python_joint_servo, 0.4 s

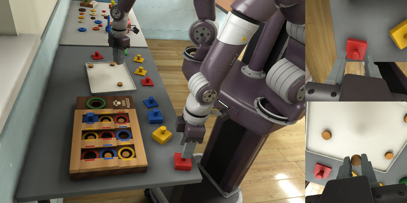R joints 48 18 34 100 -1 28 -65, 293 -452 89, -1 0 -100, 31 -95 0, 23. L joints -16 10 36 119 0 15 -14, 318 115 78, 0 0 -100, -50 -87 0, 40. Torso joints 640. Base. Camera 701 445 603, -46 -65 -60, -86 50 12
right.servo_j([0.842, 0.308, 0.592, 1.754, -0.018, 0.492, -1.140])
right.gripper.move(0.023)
left.servo_j([-0.278, 0.169, 0.637, 2.078, -0.004, 0.260, -0.239])
left.gripper.move(0.040)
torso.move(0.640)
base.move(0.000, 0.000, 0.000)

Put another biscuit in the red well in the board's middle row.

right.servo_j([0.547, 0.248, 0.619, 1.830, 0.004, 0.450, -1.091])
right.gripper.move(0.019)
left.servo_j([-0.277, 0.169, 0.637, 2.078, -0.001, 0.260, -0.243])
